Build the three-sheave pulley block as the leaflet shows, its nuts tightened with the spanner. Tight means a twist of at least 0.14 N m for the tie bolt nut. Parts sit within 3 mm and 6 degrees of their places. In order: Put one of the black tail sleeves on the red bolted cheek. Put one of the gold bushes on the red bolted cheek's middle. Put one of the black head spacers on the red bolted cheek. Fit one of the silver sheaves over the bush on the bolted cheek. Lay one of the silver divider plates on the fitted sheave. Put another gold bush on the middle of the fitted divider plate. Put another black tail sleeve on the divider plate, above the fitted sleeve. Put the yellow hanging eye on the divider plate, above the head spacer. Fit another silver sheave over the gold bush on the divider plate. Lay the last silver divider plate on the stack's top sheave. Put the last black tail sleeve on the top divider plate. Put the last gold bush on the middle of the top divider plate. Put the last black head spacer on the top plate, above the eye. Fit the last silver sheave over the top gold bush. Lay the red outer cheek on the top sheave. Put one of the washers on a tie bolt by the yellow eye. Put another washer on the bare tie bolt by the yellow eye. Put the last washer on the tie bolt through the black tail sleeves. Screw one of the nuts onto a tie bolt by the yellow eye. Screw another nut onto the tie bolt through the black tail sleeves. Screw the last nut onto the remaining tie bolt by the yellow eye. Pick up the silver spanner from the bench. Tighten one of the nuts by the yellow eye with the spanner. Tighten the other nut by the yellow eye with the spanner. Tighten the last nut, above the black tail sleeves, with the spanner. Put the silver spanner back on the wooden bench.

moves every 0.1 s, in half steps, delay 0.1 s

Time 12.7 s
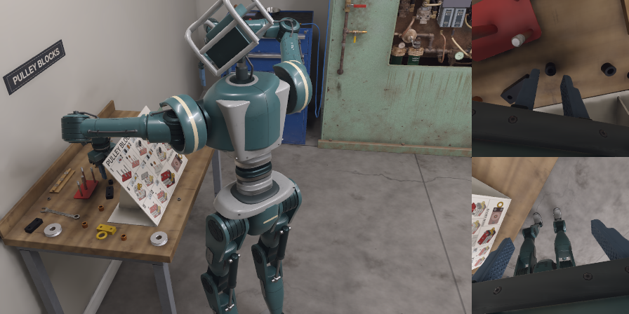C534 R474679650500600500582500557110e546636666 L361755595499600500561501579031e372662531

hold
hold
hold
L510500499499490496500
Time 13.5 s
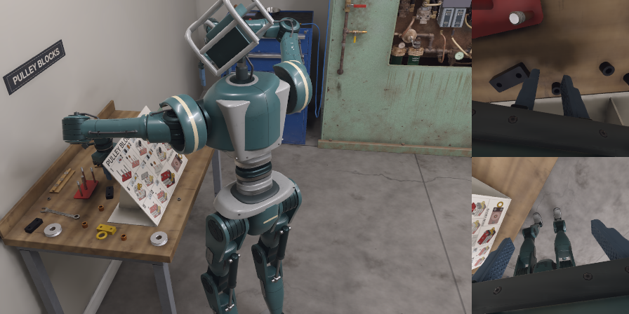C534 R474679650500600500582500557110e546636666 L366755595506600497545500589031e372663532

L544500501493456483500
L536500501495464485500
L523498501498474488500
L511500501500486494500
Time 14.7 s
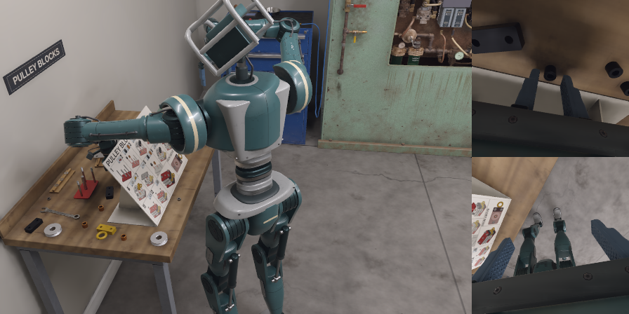C534 R474679650500600500582500557110e546636666 L375760595520598498513500599031e372666533

L500516500
hold
L500502500
L500500500500500500478
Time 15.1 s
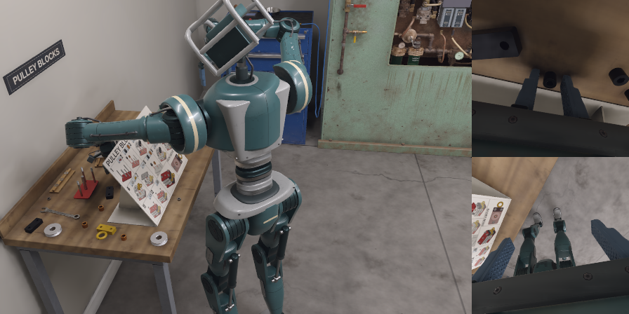C534 R474679650500600500582500557110e546636666 L375763595520598498513500599031e372668534

hold
hold
hold
hold
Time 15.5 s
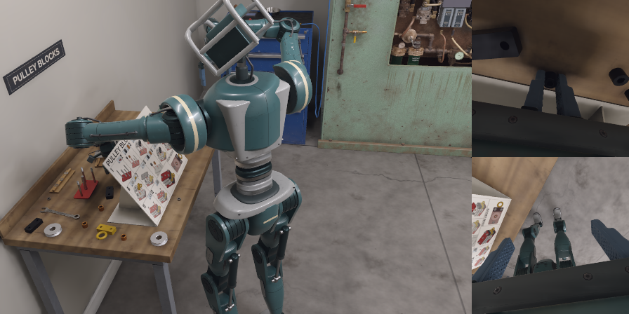C534 R474679650500600500582500557110e546636666 L375763595520598498513500599017e372668534

hold
L499476498e498480494
L497450497500498500500e497470484
L485422492500492500500
L469412482498484501500
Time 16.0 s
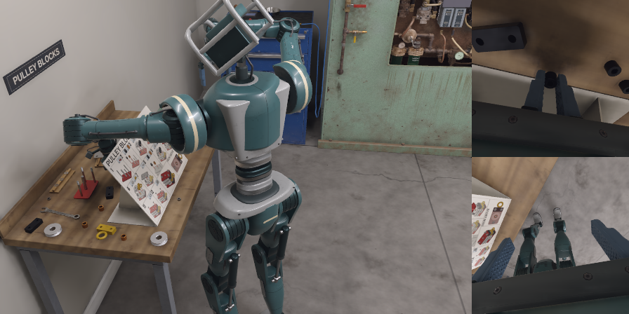C534 R474679651500600500582500557110e546635666 L375757595520598498512500599017e372665532

L446418469500472500500
L427440456500462500500
L415466449500454500500
L410486447500450500500
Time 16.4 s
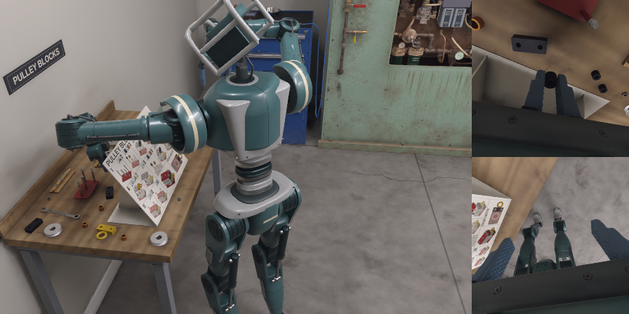C534 R474679650500600500582500557110e546635666 L362740587519598503489499599017e372659520

L407496443500450500500
L410500447500452500500
L428500458498462501500
L449500472498472501500
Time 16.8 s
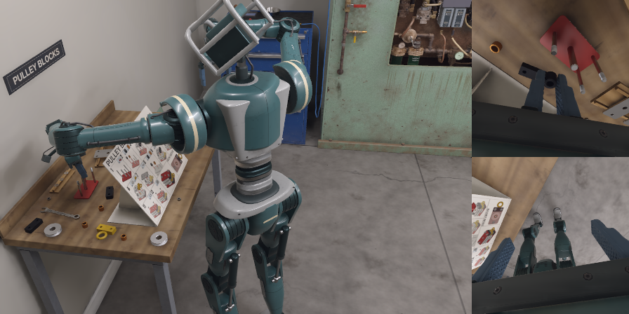C534 R474679650500600500582500557110e546635666 L343739575518598510454500589017e373661512

L472500486
L492500494500496500500
hold
L500500500
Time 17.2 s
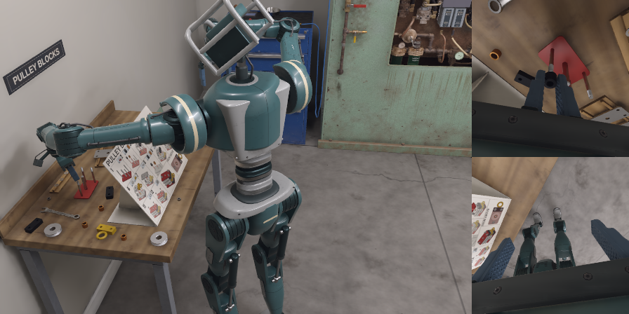C534 R474679650500600500582500557110e546635666 L339739572517598511446500584017e374661511

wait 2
L503504501
Re502500499 L503508501e499494503
L503512501
L501510502
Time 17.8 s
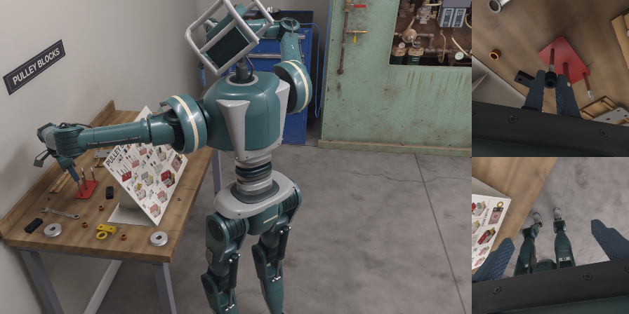C534 R474679650500600500582500557110e546635666 L339740572517598511447500585017e374661512

L500512500
L500512500
L500508500
hold
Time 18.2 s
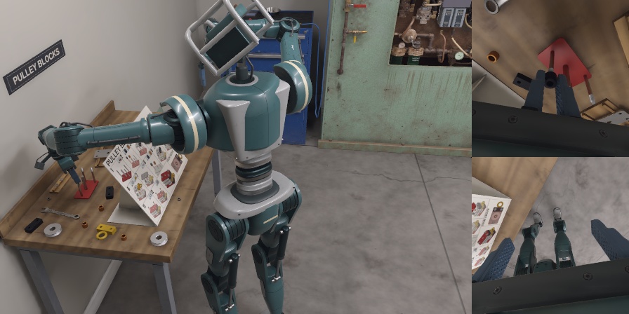C534 R474679650500600500582500557110e546635666 L339742572517598511447500585017e373661513

hold
L500522500
L500544500
L500562500
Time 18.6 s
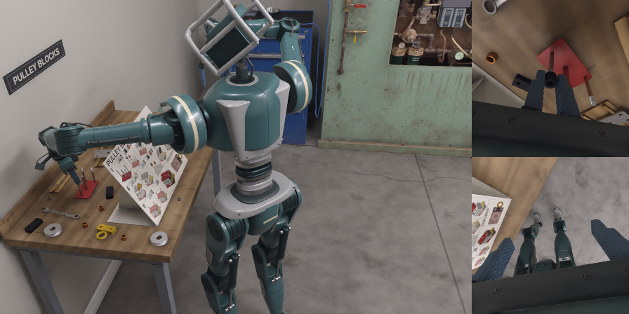C534 R474679650500600500582500557110e546635666 L339744572517598511447500585017e373662513

L500566500
L500556500
L500540500
L500520500
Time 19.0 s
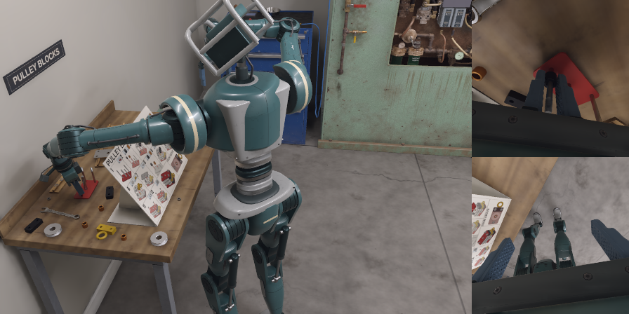C534 R474679650500600500582500557110e546635666 L339756572517598510447500585017e373667518

L500506500
hold
hold
L500500500500500500510
hold
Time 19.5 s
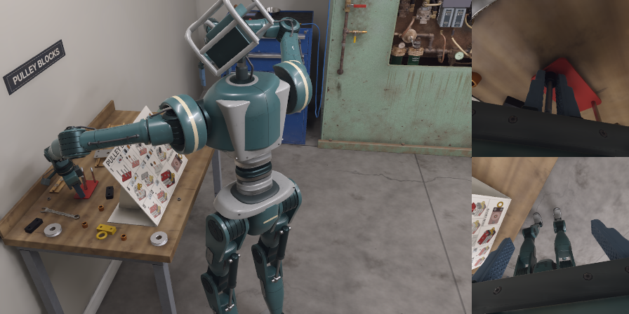C534 R474679650500600500582500557110e546635666 L339760572517598511447500585017e373668519

hold
hold
L500488500
L500464500
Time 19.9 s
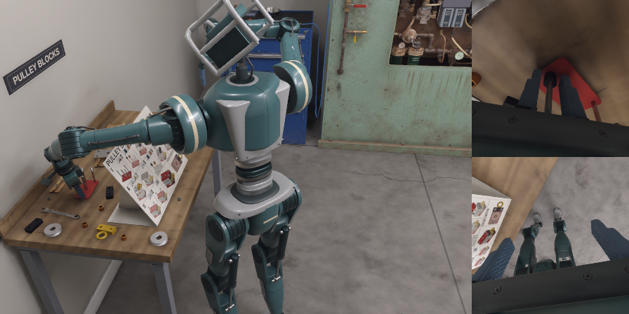C534 R474679650500600500582500557110e546635666 L339760572517598511447500585027e373668519

L500436500
L500412500
Re500502500 L501398497e506462465
L502392493
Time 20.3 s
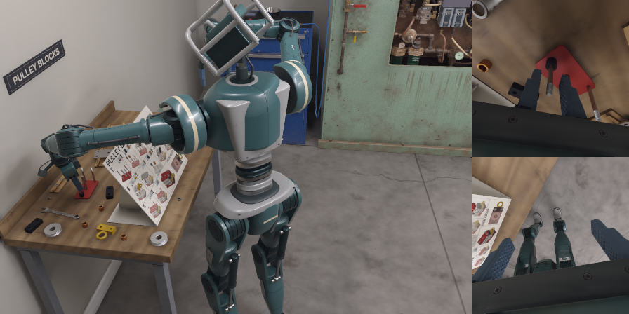C534 R474679650500600500582500557110e546635666 L339748572517598511447500585027e373663514

L511414469497504503506
L525454431494508508500
L533486404493510513500
L536498394493512513500
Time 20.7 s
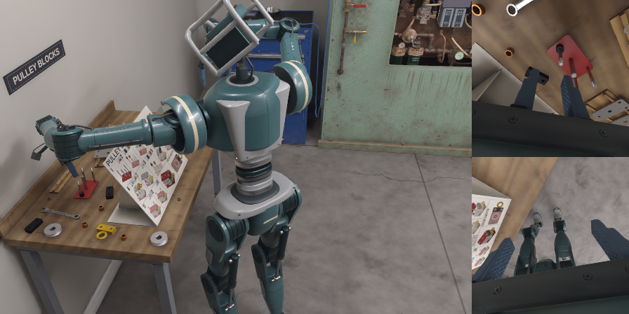C534 R474679651500600500582500557110e546636666 L342730566514599509449500586033e376659502

L537500396493512513500
L537502396492512513500
L533520406493512511500
L529550420494510508500e557528440
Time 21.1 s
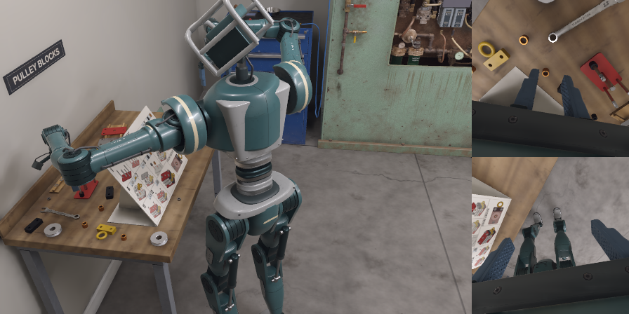C534 R474679650500600500582500557110e546636666 L350730543504600503456499590033e389665480

L518576444495508506500
L507594475
L502590493
L501570502e476482522
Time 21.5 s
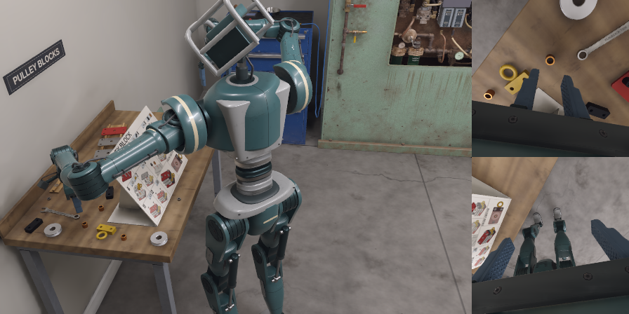C534 R474679650500600500582500557110e546635666 L354745531500600500462500592033e395668473

L500542500e482482516
L502518499e494492506
L501504502
hold
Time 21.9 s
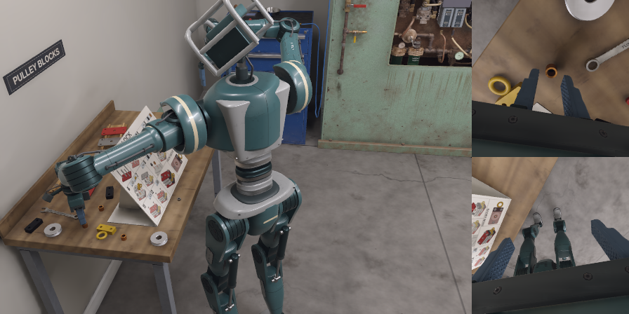C534 R474679650500600500582500557110e546636666 L354755531500600500462500592033e392665476

hold
L500512500
L500524500
L499530503
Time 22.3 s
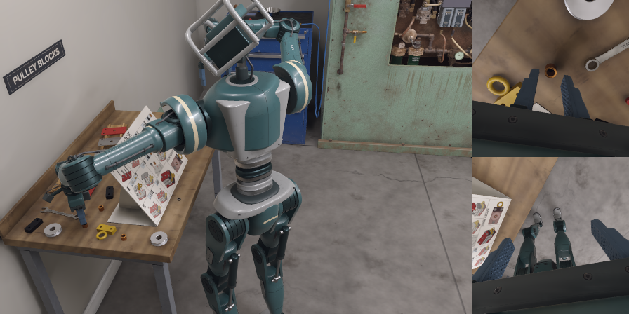C534 R474679650500600500582500557110e546636666 L354756531500600500462500592033e391665477

L500530500
L500522500
L500516500
hold
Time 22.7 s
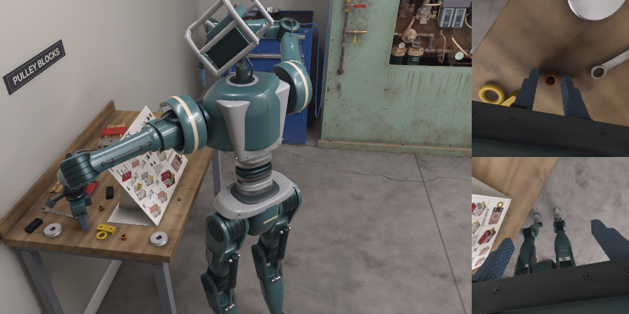C534 R474679650500600500582500557110e546636666 L354762531500600500462500592033e389665480

hold
hold
L500500500501500502477
hold
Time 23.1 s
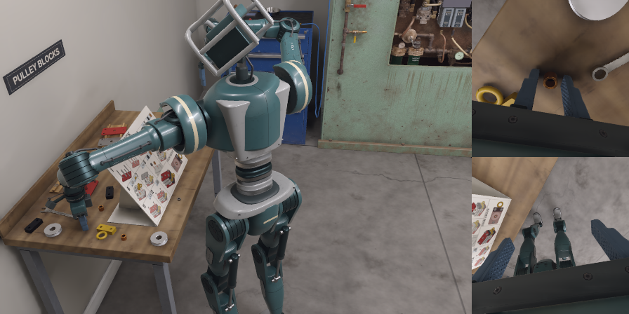C534 R474679650500600500582500557110e546636666 L354763531500600500462500592033e388665481

L500500500500500500500
hold
hold
hold
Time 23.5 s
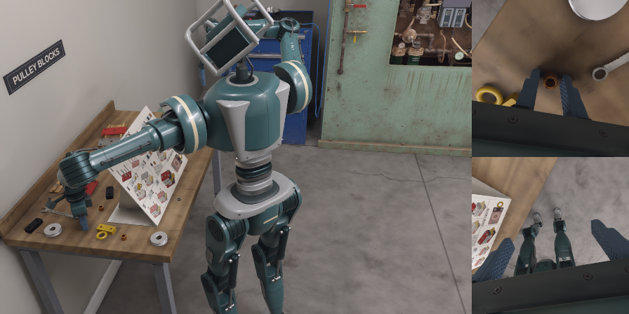C534 R474679650500600500582500557110e546636666 L354763531499600500462500592025e388665480

hold
hold
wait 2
L500476500e505494490
L501448502
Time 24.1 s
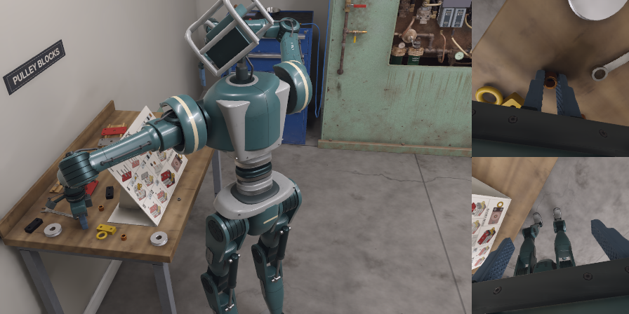C534 R474679650500600500582500557110e546636666 L354763531499600500462500592018e388665480

L499422504
L496404514
L491400532
L485408553
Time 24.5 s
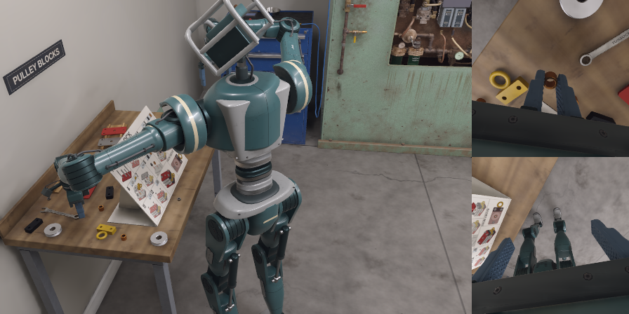C534 R474679650500600500582500557110e546635666 L353748532499600500462499592018e393664475

L480428577
L477448593
L474470603
L470488606
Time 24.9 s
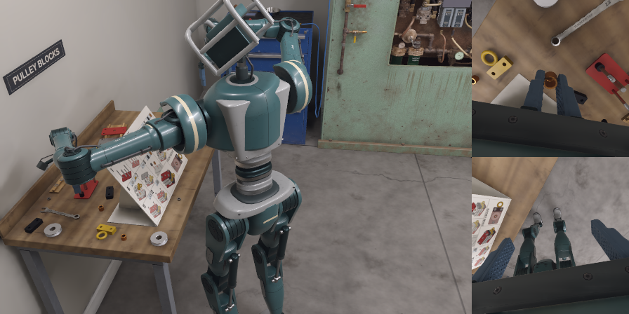C534 R474679650500600500582500557110e546635666 L349732547499600500462500592018e386663484

L471498608
L472502605
L472516599
L477530587e477500593
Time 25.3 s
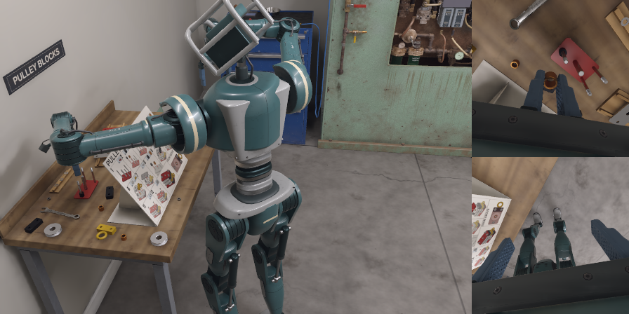C534 R474679650500600500582500557110e546635666 L343730570499600500462500592018e375661504

L485542557e487504565
L493544525e496508533
L497528505
hold
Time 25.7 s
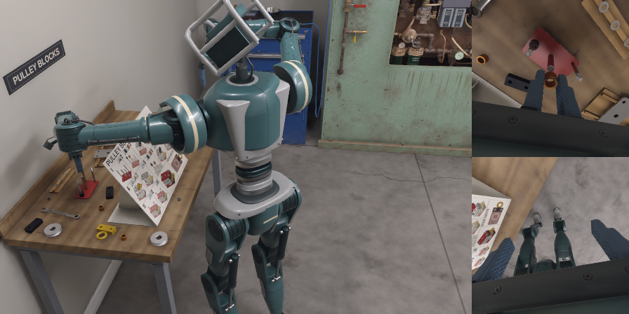C534 R474679651500600500582500557110e546636666 L340738583499600500462500592018e372662519

hold
hold
L501516497
L501528497
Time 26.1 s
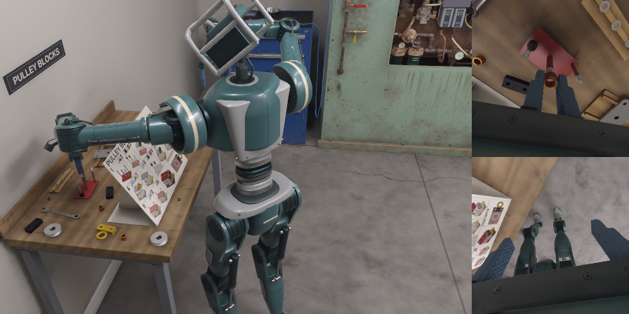C534 R474679650500600500582500557110e546636666 L339739583499600500462500592018e372663520

L500528500
L501516502
L500512500
L499510498
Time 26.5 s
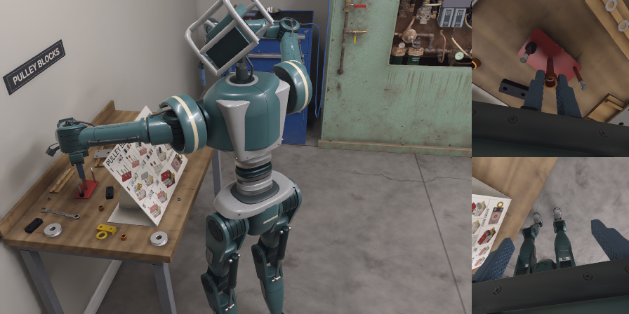C534 R474679650500600500582500557110e546636666 L340744583499600500462500592018e372664521

L500508500
hold
L500500500
hold
L500502500
L500518500
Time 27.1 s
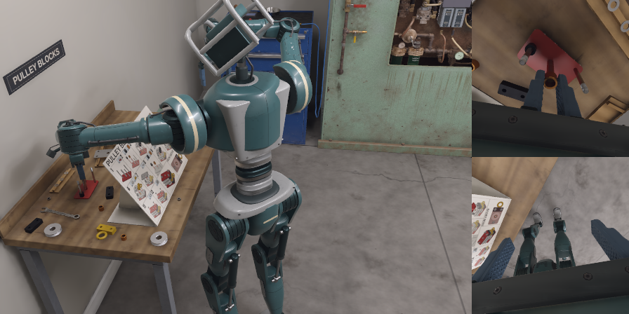C534 R474679650500600500582500557110e546636666 L340746583499600500462500592018e372665521

L500536500
L500552500
L500556500
L500548500
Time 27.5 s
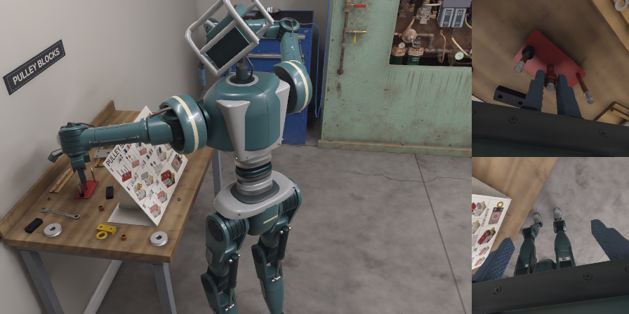C534 R474679650500600500582500557110e546636666 L339752583499600500462500592018e372667523

L500532500
L502516499
hold
L500500500
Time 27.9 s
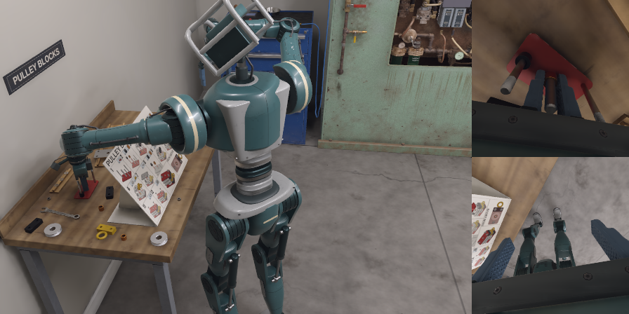C534 R474679650500600500582500557110e546636666 L339760583499600500462500592018e372671525

hold
L500500500500500500510
hold
hold
hold
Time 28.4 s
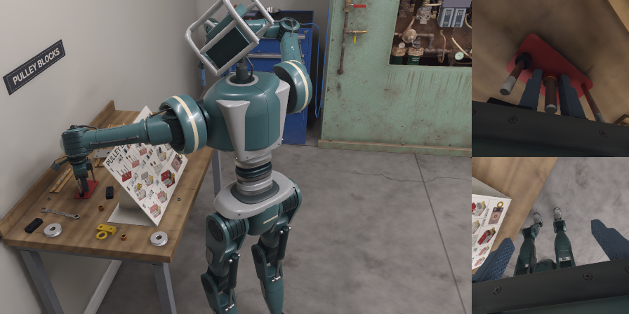C534 R474679650500600500582500557110e546636666 L339760583499600500462500592028e372671525

L500496500
L500480500
L500456500
L500430500
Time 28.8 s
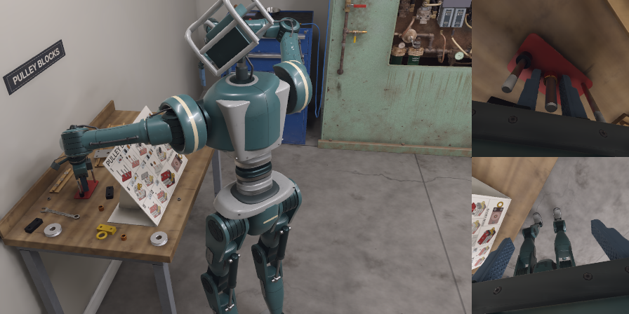C534 R474679650500600500582500557110e546636666 L339758583499600500462500592028e372670525

L497414499500498500500
L489416485500492500500
L479432467500486500515
L465472444499476498500e503484463
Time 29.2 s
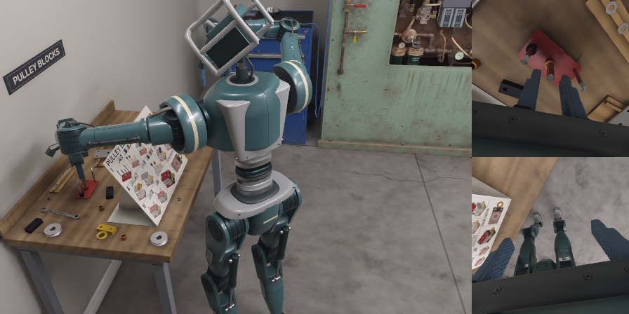C534 R474679651500600500582500557110e546636666 L339742582499600500459499591028e372664519

L454510426499466498500
L447530418500462500500
L447534418500464500500
L447532418500464500500
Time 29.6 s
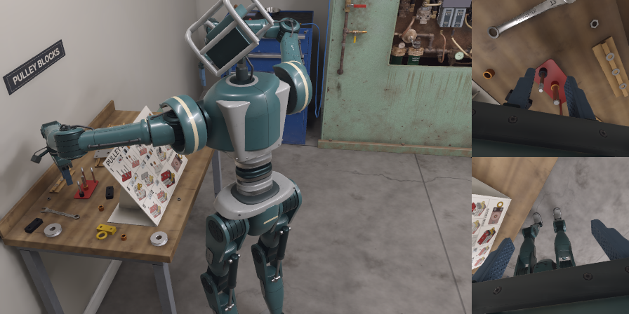C534 R474679650500600500582500557110e546636666 L330741567499600500440500580043e374663511

L447530418500464500500
L447530418500462500500
L447532418500462500500
L448530422498464501500
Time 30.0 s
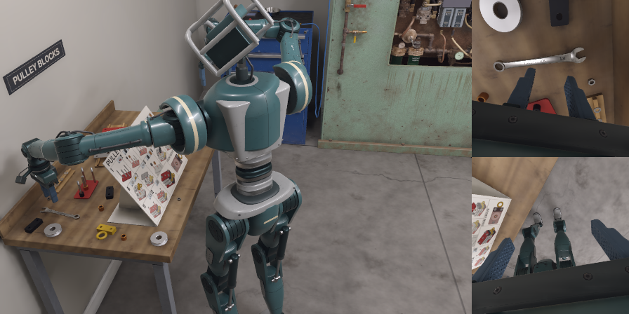C534 R474679650500600500582500557110e546636666 L319748550500600500421500561043e375666508

L452528427498468501500
L463522442501474502500
L475516460501482502500
L487508479
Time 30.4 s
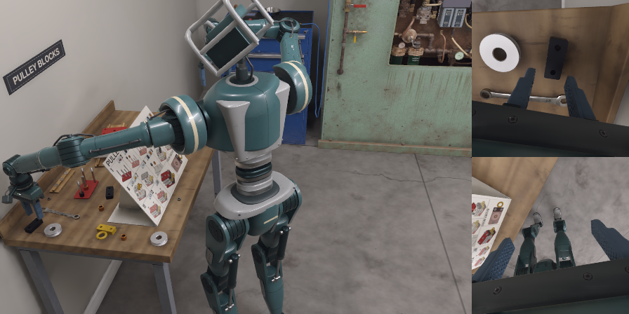C534 R474679650500600500582500557110e546636666 L309753534500600500409500540043e374670511

L496502493500498500500
hold
hold
L499514503498500501500
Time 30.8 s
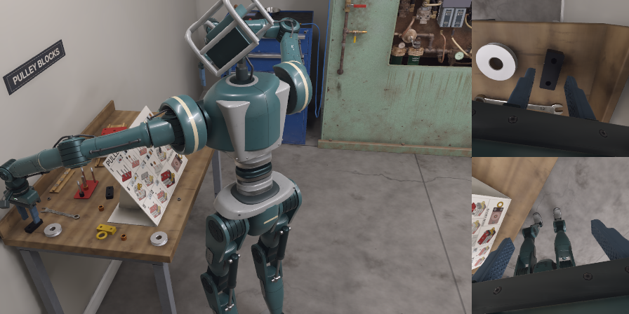C534 R474679650500600500582500557110e546636666 L307754531499600500407499537043e374671512

L499526503498498501500
L498532501
L497530499
L500524500
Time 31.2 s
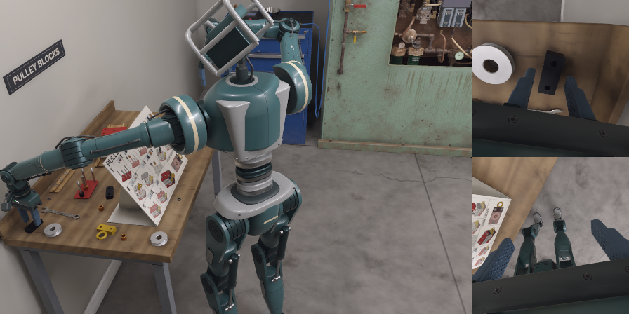C534 R474679651500600500582500557110e546636666 L307759532499600499407500536043e374674515

L501516502
hold
L500502500
hold
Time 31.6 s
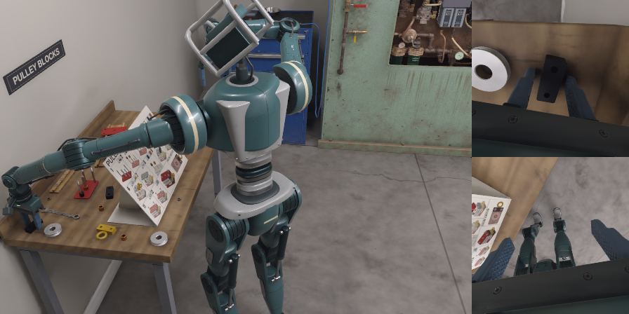C534 R474679650500600500582500557110e546636666 L307762532499600499407500536043e374677517

L500500500500500500475
hold
hold
hold
hold
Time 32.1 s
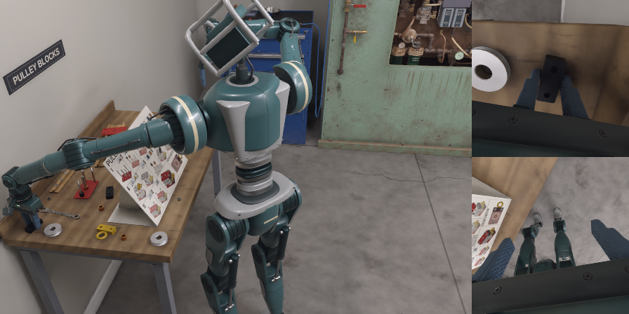C534 R474679650500600500582500557110e546636666 L307762532499600499407500536027e374677517

hold
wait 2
L500476500
L501450502500502500500
L505422509500506500500
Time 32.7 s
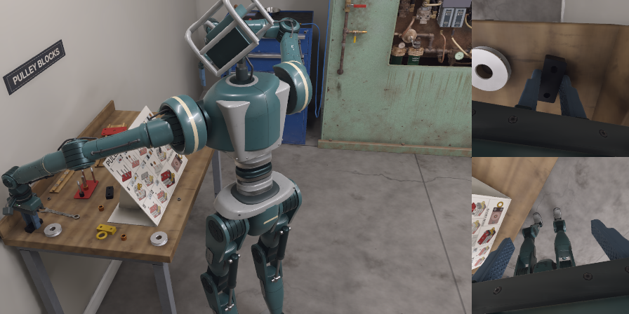C534 R474679650500600500582500557110e546636666 L307762532499600499407500536026e374676516

L513406521500512500500e503442457
L521406541500524500500
L529418560500534500500
L537440577499544498500
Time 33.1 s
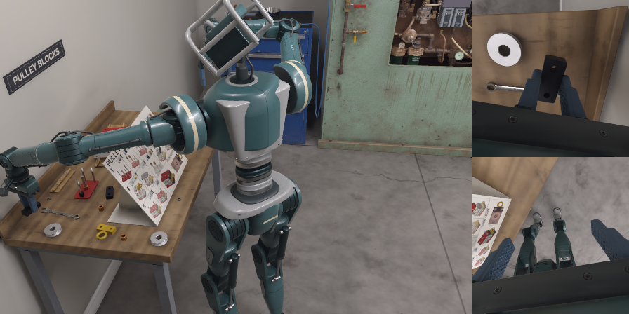C534 R474679650500600500582500557110e546636666 L309743537499600499411499545026e375665507

L544460587499552498500
L549478596500556500500
L550490598500556500500
L550498598502556499500
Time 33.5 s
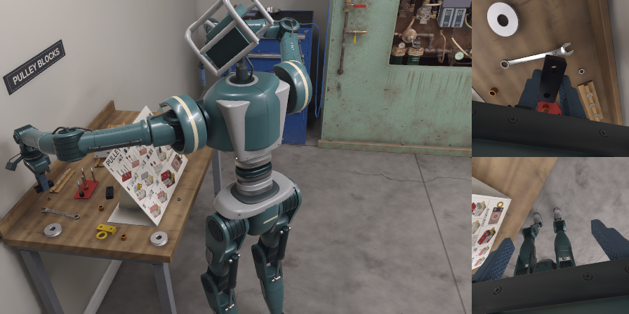C534 R474679650500600500582500557110e546636666 L318734555499600499433500574026e374662508

L550500598502558499500
L550500599500558500500
L550500599499556498500
L547502594499554498500e493496563
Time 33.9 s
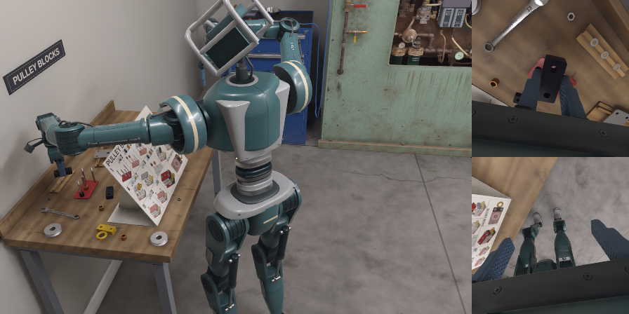C534 R474679650500600500582500557110e546636666 L329734576499600500470500595026e373662517

L542506587500550500500e496496562
L530520562501536502500
L516532531500518500500
L505524509502506499500
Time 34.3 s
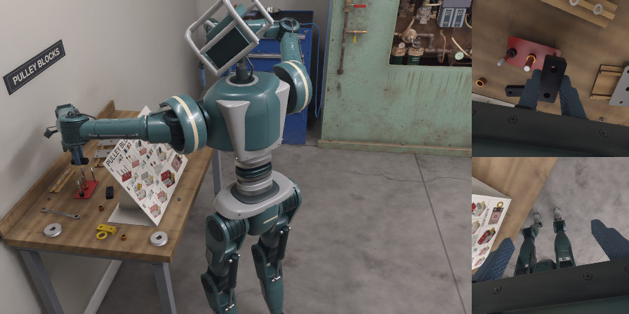C534 R474679651500600500582500557110e546636666 L337735593499600500502500600026e372662530

hold
hold
L500498500
L502500499
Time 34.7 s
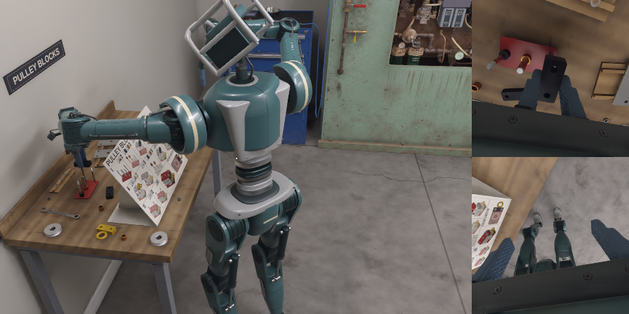C534 R474679650500600500582500557110e546636666 L338739595499600500507500600026e372663531

L510500499
L518500496
L512502498
L504508501
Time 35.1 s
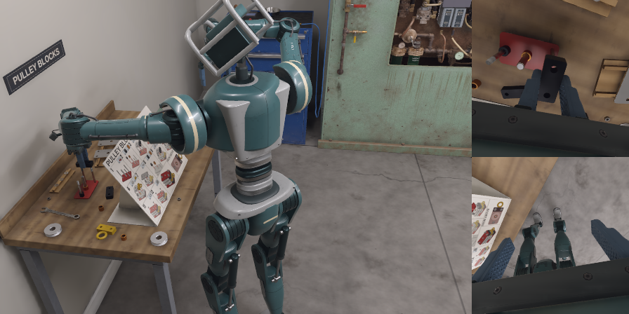C534 R474679650500600500582500557110e546636666 L340739595499600500507500600026e372663530

L501512502
L500510500
L501510497
L501510497
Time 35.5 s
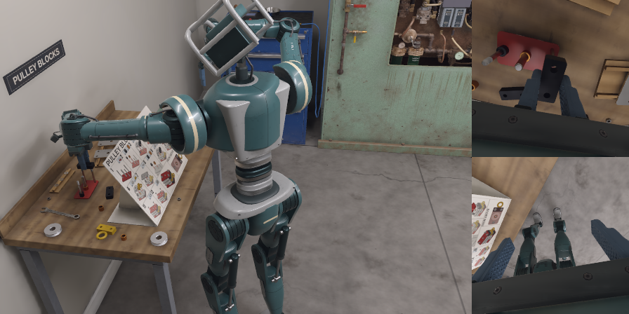C534 R474679651500600500582500557110e546636666 L340742595499600500507500600026e372664530

L500506500
hold
hold
hold
L500520500
